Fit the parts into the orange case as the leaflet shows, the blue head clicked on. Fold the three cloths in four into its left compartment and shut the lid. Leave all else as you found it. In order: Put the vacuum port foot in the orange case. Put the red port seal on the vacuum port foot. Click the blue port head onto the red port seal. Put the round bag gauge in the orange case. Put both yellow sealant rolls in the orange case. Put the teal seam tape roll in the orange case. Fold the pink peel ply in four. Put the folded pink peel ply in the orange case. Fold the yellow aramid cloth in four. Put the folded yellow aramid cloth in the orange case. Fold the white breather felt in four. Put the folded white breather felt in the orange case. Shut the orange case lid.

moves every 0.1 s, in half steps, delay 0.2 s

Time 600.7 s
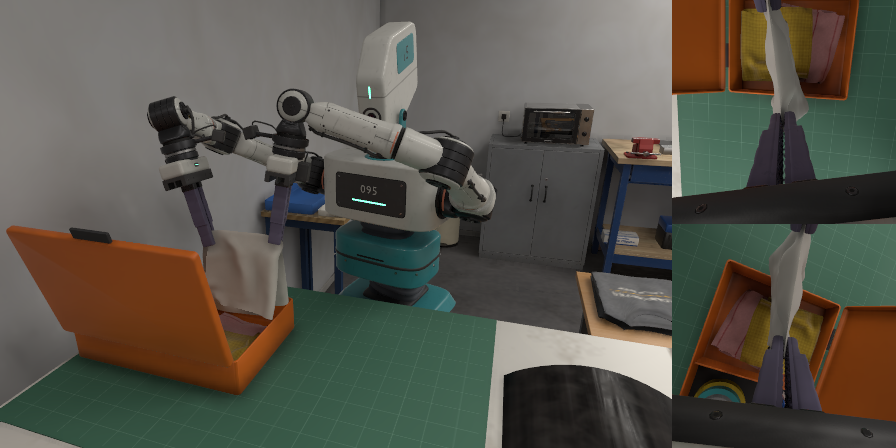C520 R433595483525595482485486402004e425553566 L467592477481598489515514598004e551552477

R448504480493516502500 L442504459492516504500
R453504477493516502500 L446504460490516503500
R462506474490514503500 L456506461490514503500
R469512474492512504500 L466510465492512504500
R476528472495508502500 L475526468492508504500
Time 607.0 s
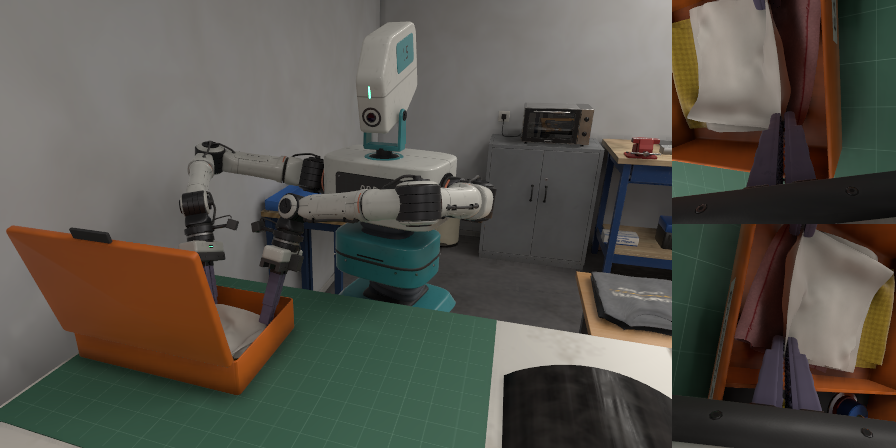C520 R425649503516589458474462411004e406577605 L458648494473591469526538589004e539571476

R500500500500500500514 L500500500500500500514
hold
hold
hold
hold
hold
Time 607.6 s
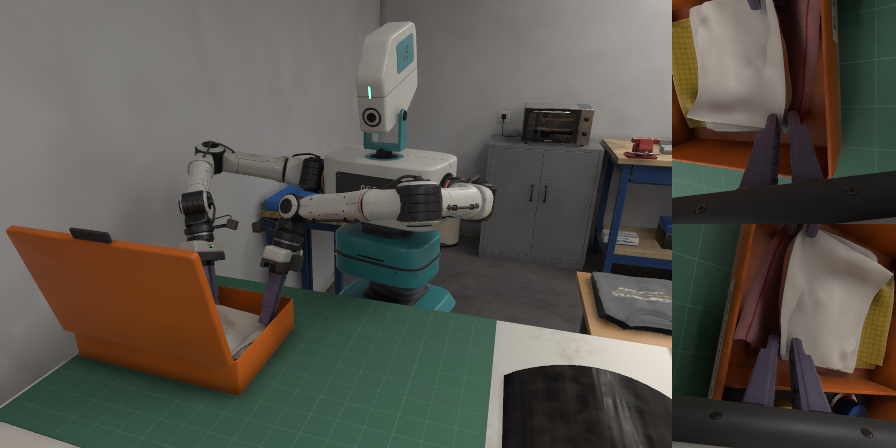C520 R425648503517589458475462411018e406576605 L458648494473591469526538589018e539571476

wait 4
R500486506e502488505 L502486507502500501500
R501470515503500499500 L506470513503500499503
R502456520504500499500 L512456515503500499500
R501448522504502499503 L512446515504500499500
R497442516505502498500 L512442508507502498500
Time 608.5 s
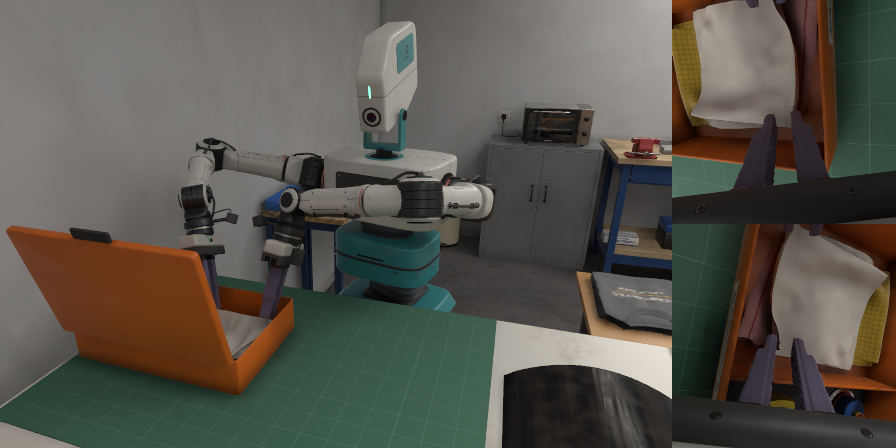C520 R425644505517590459474464410018e407575607 L459643495473592470526537589018e539570476

R494442511508502494504 L509442503509504499500
R492442504509502493500 L508444494513504500500
R492444499510502491500 L510444489515506501503
R489444494510502491500 L511444481514506503500
R486446491510502491500e508472467 L511446474512506502500
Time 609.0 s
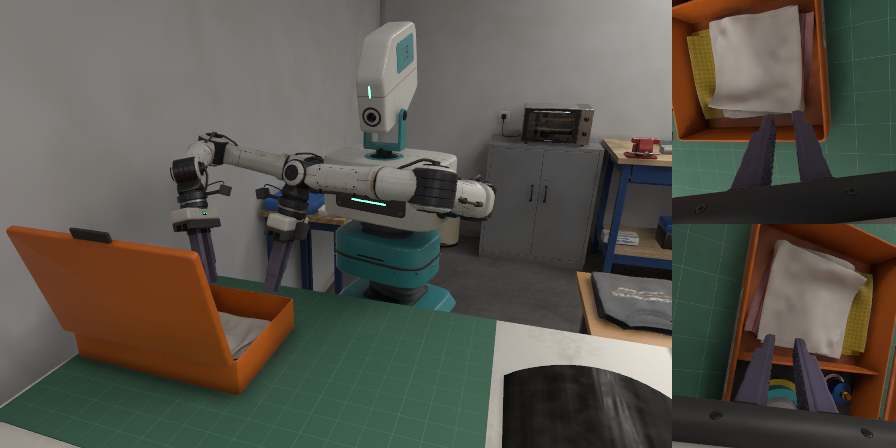C520 R424628508520591464471470409022e408571608 L462627496472594479528529591024e545564474

R487458489509502493500 L511458476510506501500
R490472492506502496503 L507472481506504500500
R495486496 L503486491
hold
hold
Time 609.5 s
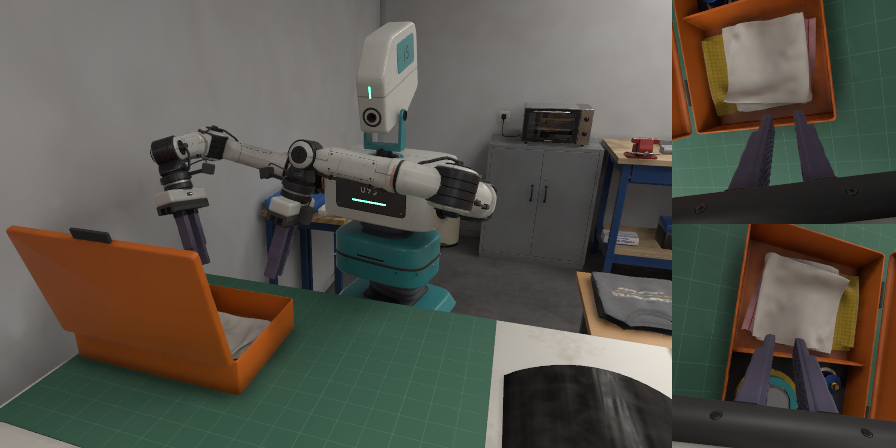C520 R421617506526592470468479408022e409565601 L464616491470595489533521592024e553563470

hold
hold
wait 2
R497488497497506497500 L509496499501498503500
R494474494494512494503 L518492498501494503500
R495462490491520490500 L529486497501490504500
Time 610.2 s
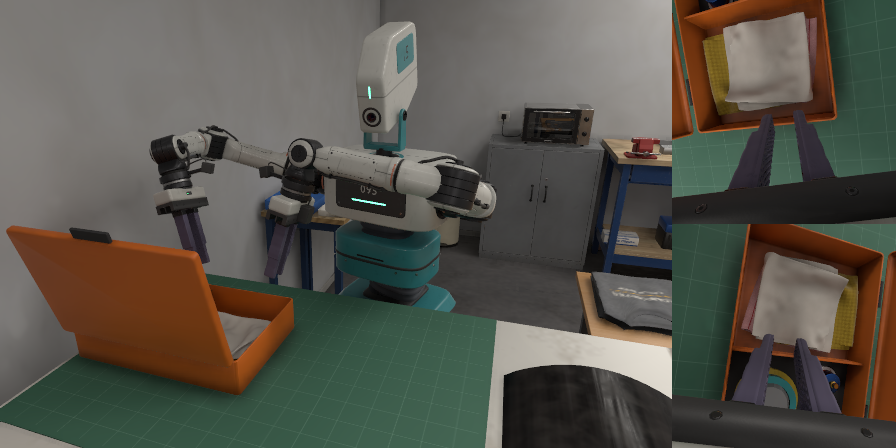C520 R421617506526592470468479408025e409565601 L464616491470595489533521592024e553563470

R494456487489524488504 L535482497500490506500
R492452487488524487500 L537482496500490506500
R492452487486526486500 L535484496501488504500
R493456485486526486500 L535484496501488504500
R493456485488524487503 L535484496500490506500
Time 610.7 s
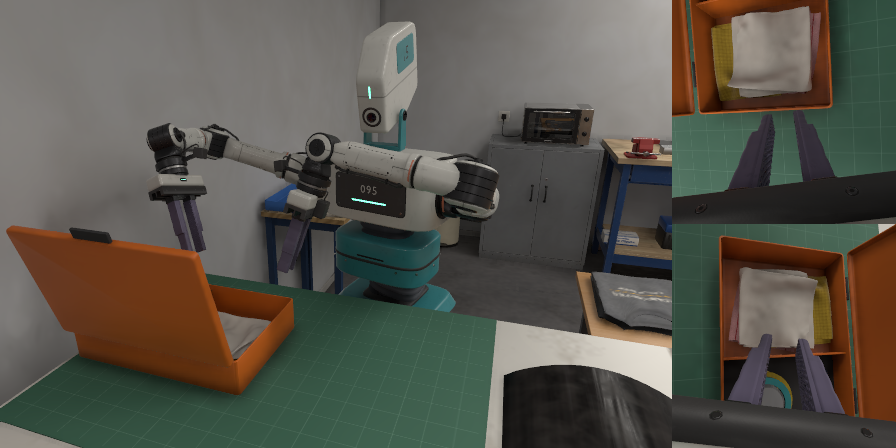C520 R419606503527586457449475417029e409565605 L472612490466593486524522595024e562561467

R493458485488526487500e503494520 L535486496500490506500
R493460483488526487500 L535488496501488504500
R493464485486524486500 L535490496501488504500
R491468484486524486504 L535490497502488505503e539492499
R491468482485526488500 L533490497504486506500
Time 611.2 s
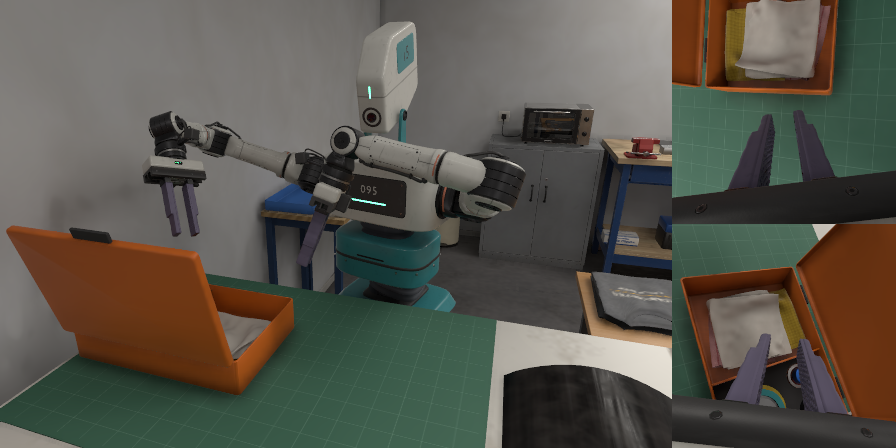C520 R417594499525577441428474436032e410564610 L482608489463591483512523597024e573560466

R493468483484526490500 L533492497505484504504
R491468482482524490500 L535494497505482504500
R490468481482524490504 L533492497507482505500
R492470480482524490500 L533492497507482505500
R495472479482524490500 L533494497508482503504
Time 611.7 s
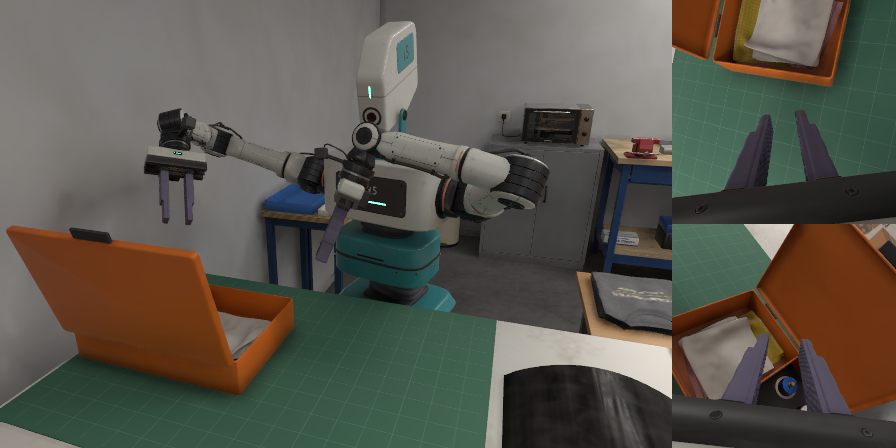C520 R415585494517564425412475459036e410566616 L492606488461590480497520598028e583559465

R495474479482524490500 L533494497508482503500
R495472479482524490504 L530494498507482505500
R497472480484524490500 L530494498505482504500
R497474480484524490500 L532494499505482504504
R497476478482524490500e506482500 L533494497507482505500
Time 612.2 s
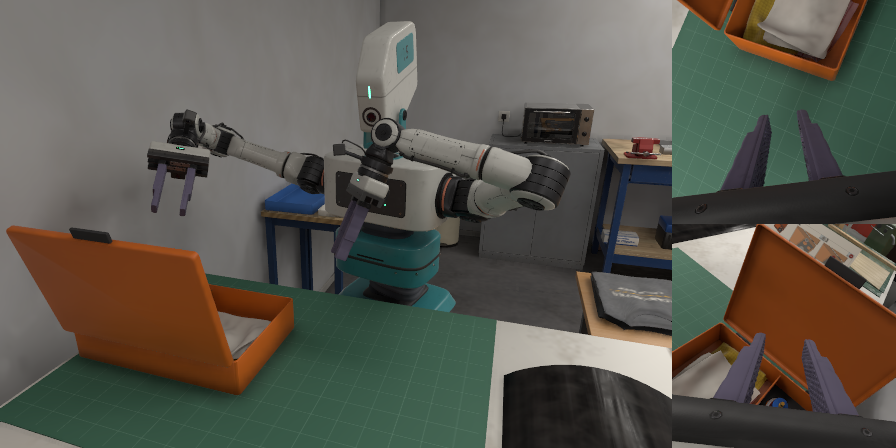C520 R413577489503550413403480485044e410566619 L500604487460589480479513597032e592559465

R495478477482526490503 L531496496507482505500
R497478478482526490500 L530496498507482505500
R497482478482524490500 L529496497507482505504
R497482478482524490500 L529498497507484505500
R497486478482524490503 L528498499505484504500
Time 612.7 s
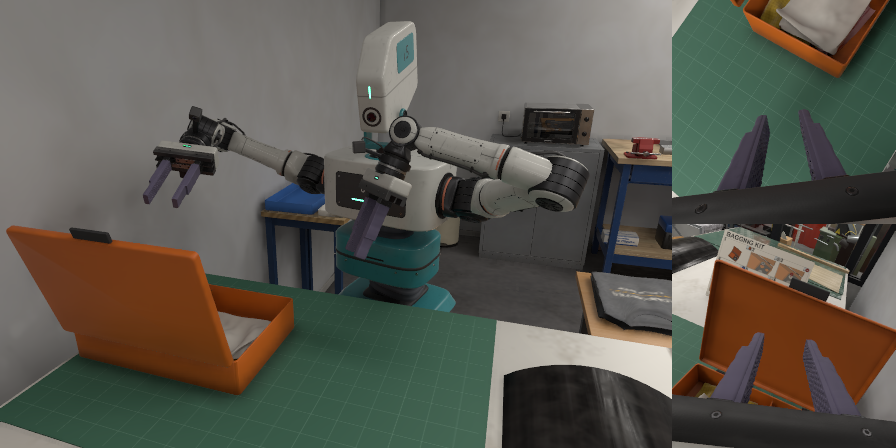C520 R412571482486536408401489511047e412562618 L509602486460589478462506592036e601560467

R498488482486520491500 L522500499503486503500
R500490489489512494500 L513500498504490501500
R498496495495506496500 L507500498
hold
R500500500
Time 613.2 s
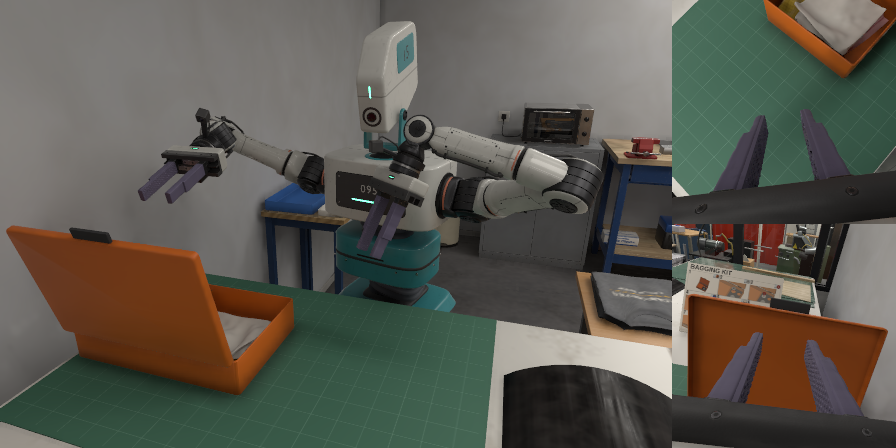C520 R412567477471525407404499530050e412560612 L516602486459588476450500586040e607562468

hold
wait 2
R495500485504502499506
R489498471510502497516e511472470
R484500456514500496500e516462455
R481498447517502495527e521460442
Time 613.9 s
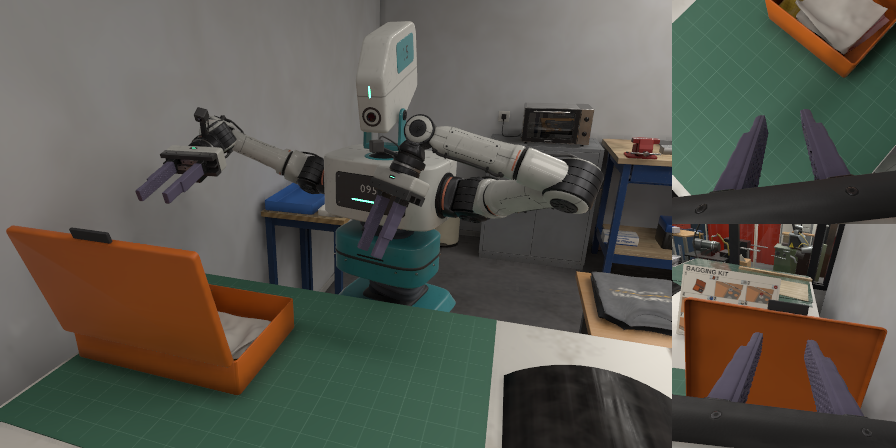C520 R411567475470527408405500531050e412559610 L516602486460588477449500586040e608562468

R480498442519502494500 Le505496504
R480498442519502494519
R480496442517502493500
R479498444517502493510
R479498444518502496500
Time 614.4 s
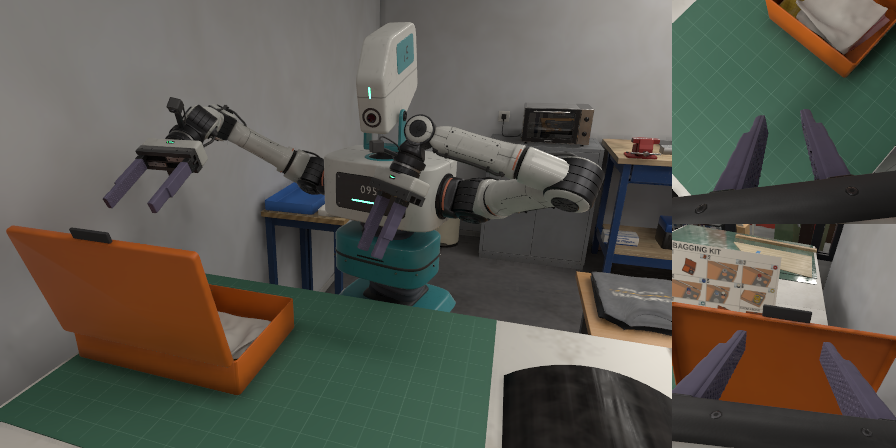C520 R405567460471544415405500532087e417549594 L516602486460588476449500586040e608561469

R479498444518502496505
R484498454512502496500
R489498471508502496500
R491496488
hold
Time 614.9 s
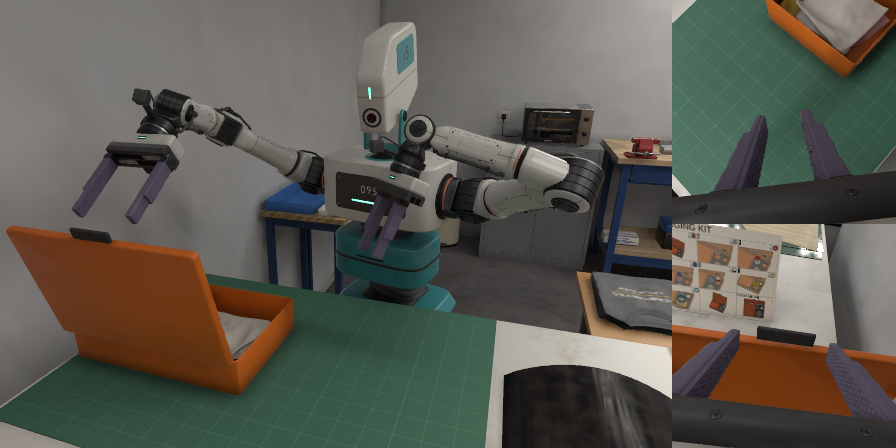C520 R401567446473558423406500533102e425549571 L516602485460588476449500586040e608561469

hold
hold
R498504495500500500497
R496508488500500500496
R494514481
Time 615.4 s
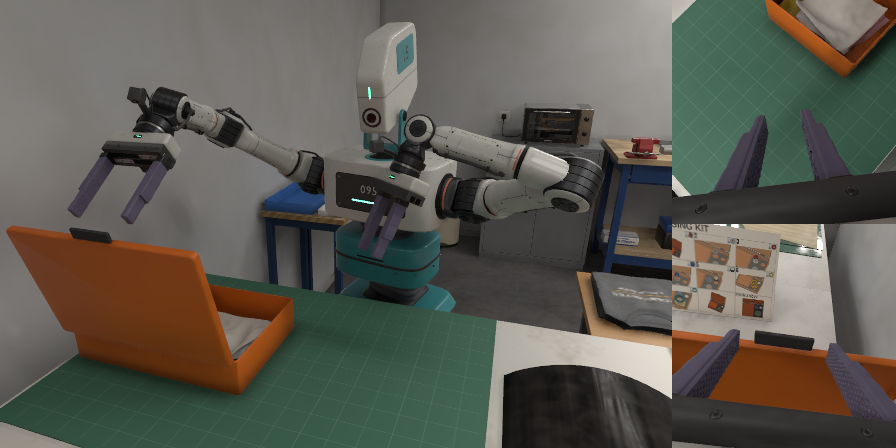C520 R400566445473559424406500534102e427549568 L516602486460588477449500586040e608561469

R493516478500500500496
R491518478
R491516478
R493512483499500502500
R496506488
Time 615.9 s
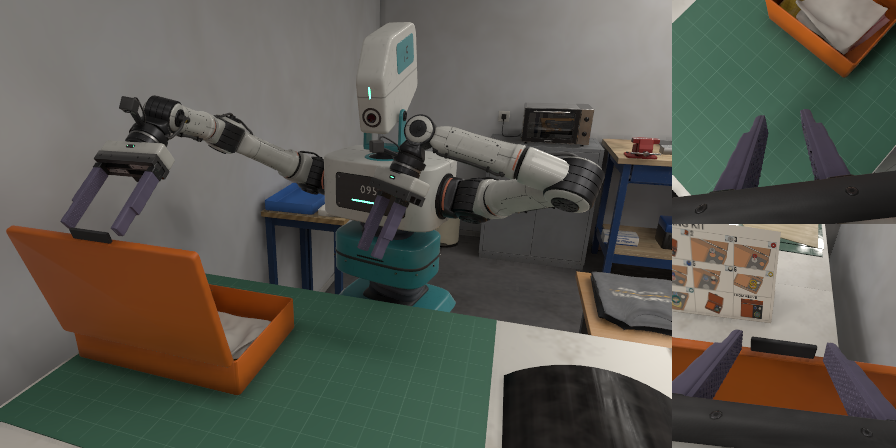C520 R398570440473559424406500533096e428552563 L516602485460588477449500586040e608561469

R498504495
hold
hold
hold
R500500500500500500497
hold
